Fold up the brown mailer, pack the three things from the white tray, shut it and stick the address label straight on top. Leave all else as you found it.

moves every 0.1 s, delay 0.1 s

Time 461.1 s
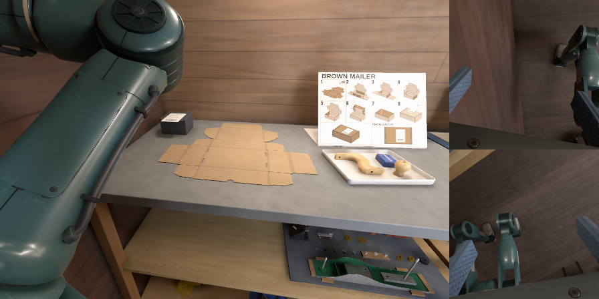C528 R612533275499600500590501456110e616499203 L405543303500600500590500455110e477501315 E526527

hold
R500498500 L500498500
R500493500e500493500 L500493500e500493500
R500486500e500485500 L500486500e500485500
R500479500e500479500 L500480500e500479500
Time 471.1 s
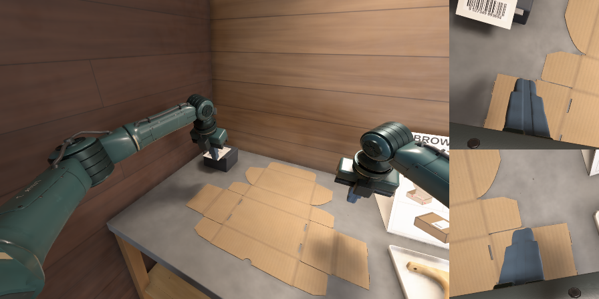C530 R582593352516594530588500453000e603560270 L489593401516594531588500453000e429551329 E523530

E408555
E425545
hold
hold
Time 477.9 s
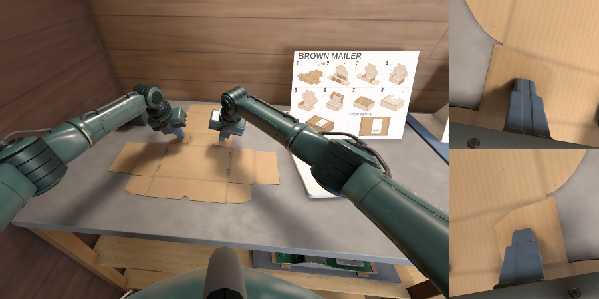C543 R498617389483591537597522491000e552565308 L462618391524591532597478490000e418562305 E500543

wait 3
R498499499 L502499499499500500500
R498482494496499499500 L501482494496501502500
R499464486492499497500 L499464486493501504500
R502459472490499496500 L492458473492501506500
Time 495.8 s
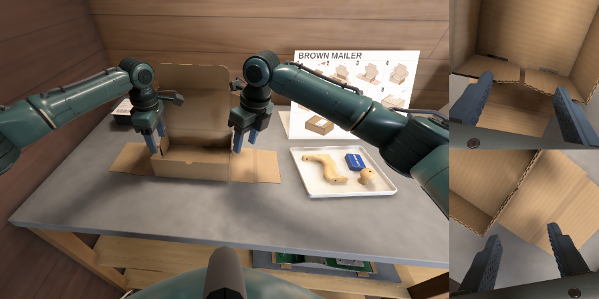C543 R518595353492600502578505562046e580555308 L450604365500600500490500401066e407550303 E500543

R555516507497543496463e529507486
R553519507497538497500e526507486
R548524506498530498500
R533536505499518498500
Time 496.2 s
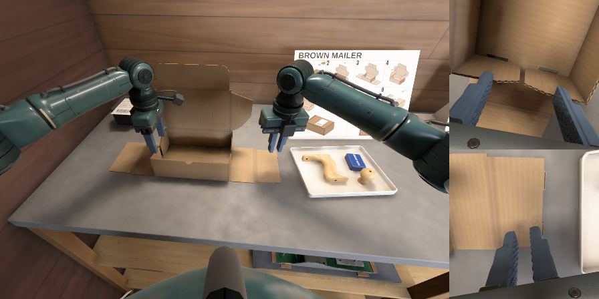C543 R540601355498600501600502506010e592557302 L450604365500600500490500401066e407550303 E500543

R516546503
R504542501
R501529501
R500515501
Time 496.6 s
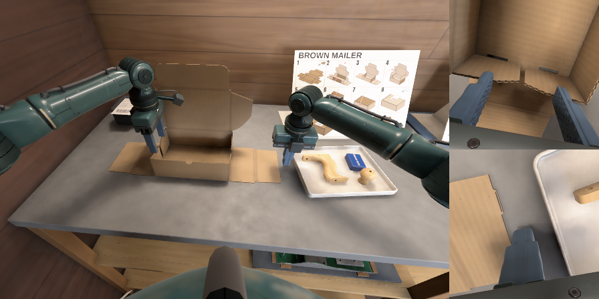C543 R549617356500600500600500490000e596564298 L450604365500600500490500401066e407550303 E500543

hold
hold
R495503501
R491501502
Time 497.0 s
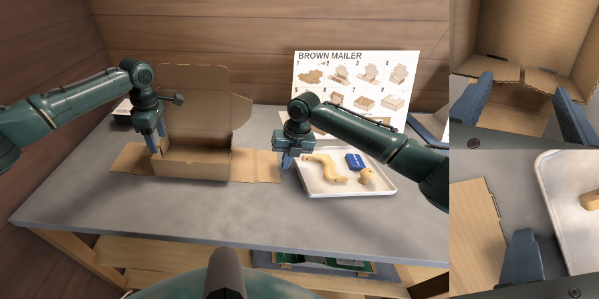C543 R549620357500600500600500491000e595565298 L450604365500600500490500400067e407550303 E500543

R490501502500499501500
R493499501
R497494500
R497488501
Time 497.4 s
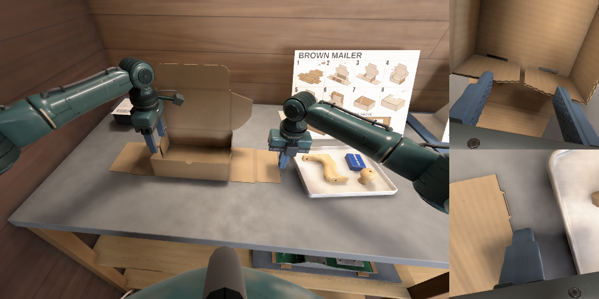C543 R546619357500600500600500491000e593565299 L450604365500600500490500401066e407550303 E500543

R497484501500500501500
R495481501500500502500
R491480501500500504500
R488479502500500505500e500492502
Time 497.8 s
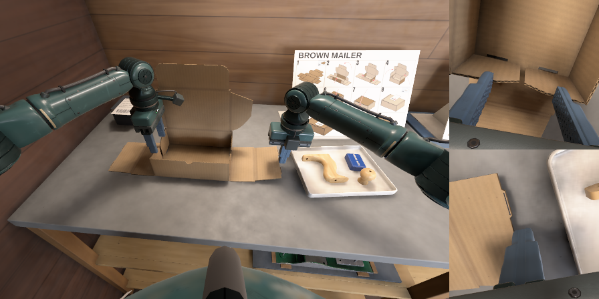C543 R545613357499600500600501491000e594563300 L450604365500600500490500400066e407550303 E500543

R485480502501499505500e498491504
R483482502501499505500
R480485501500499505500
R484489501500500504500
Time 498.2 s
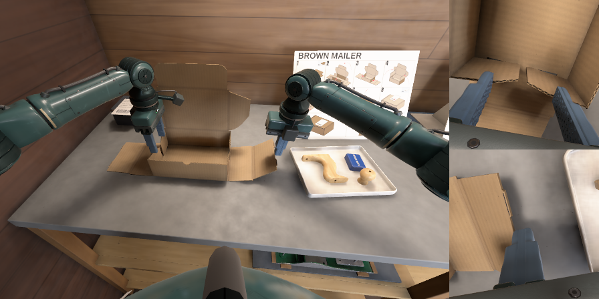C543 R540605357492600501599508491000e593560301 L450603365500600500490500400066e407550303 E500543

R502501500500500501500
R523515499500500499500
R530528498499500497500
R524533499499500496500
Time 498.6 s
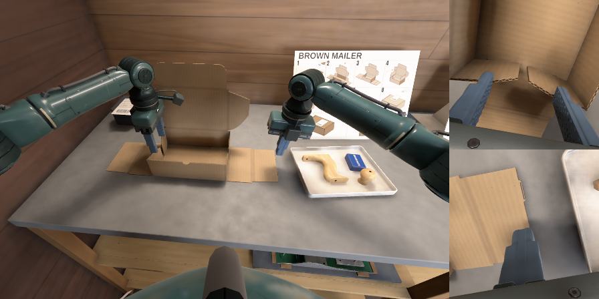C543 R544607357492600501599508491000e594560300 L450603365500600500490500400066e407550303 E500543

R512533500500500496500
R503528500
R496517500500500501500
R493506501500500504500
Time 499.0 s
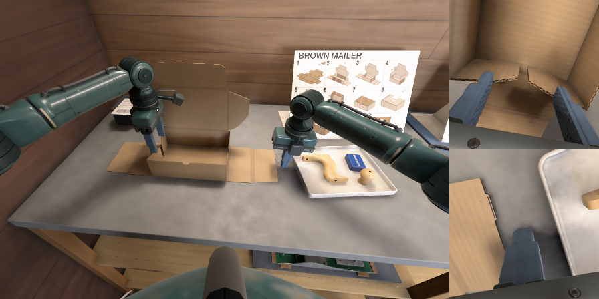C543 R548619356496600501600504491000e596565297 L450603365500600500490500400066e407550303 E500543

R492497502501500509500
R493492501501500514500
R492485501501500517500
R489479502502500517500e512498493
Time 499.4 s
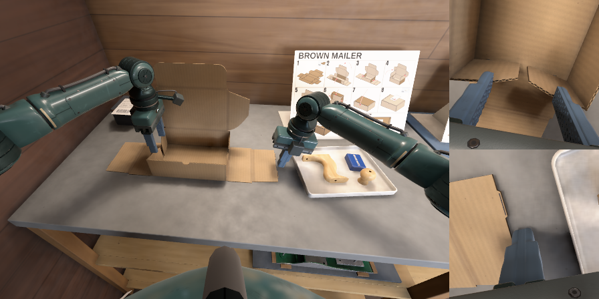C543 R545617357481598502598519491000e598567296 L450603365500600500490500400066e407550303 E500543

R483474503504500516500
R479471504505501514512
R478472506506502510500
R480474507508504506526
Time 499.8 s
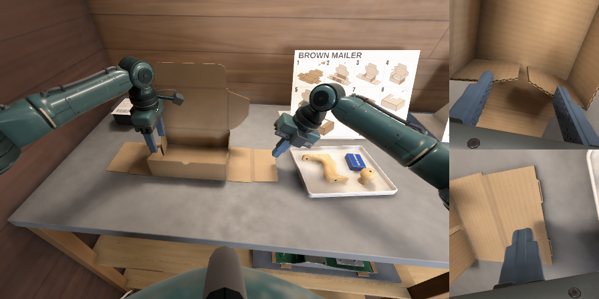C543 R538606358461592508591540492000e601566293 L450603365500600500490500400066e407550303 E500543

R480476507510505501500
R480478507510505497540
R479482507510504493500
R480487507510504490540
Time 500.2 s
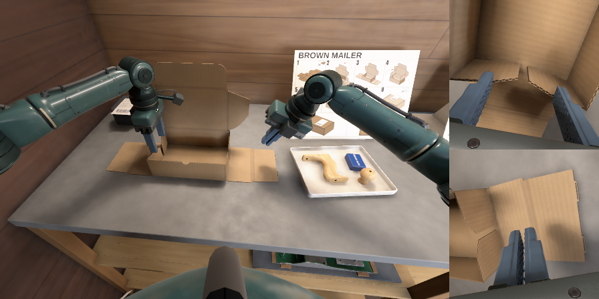C543 R530596361462590523591541492008e600565295 L450603365500600500490500400066e407550303 E500543

R480492505511504490540
R481497503511504491540
R481501502511504494537
R481503502511504496540
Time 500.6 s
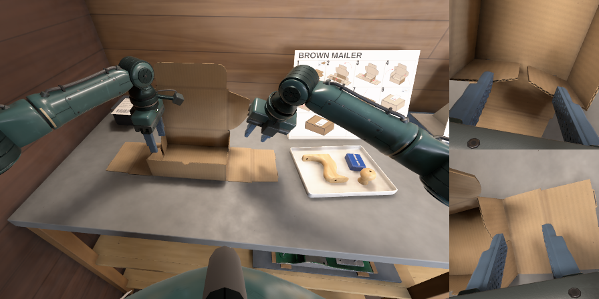C543 R522594362476589538595529492044e595562299 L450603365500600500490500400066e407550303 E500543

R481507502510503499533
R481510501509503501534
R484514501508503504500
R486515502506502506508
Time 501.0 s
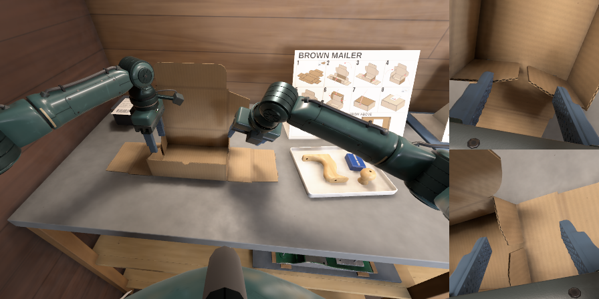C543 R514596363479583552595530492080e591565301 L450603365500600500490500400066e407550303 E500543

R490513504503501507500e501510495
R491508506502500507481e500505497
R491504505
R489501503500500502483
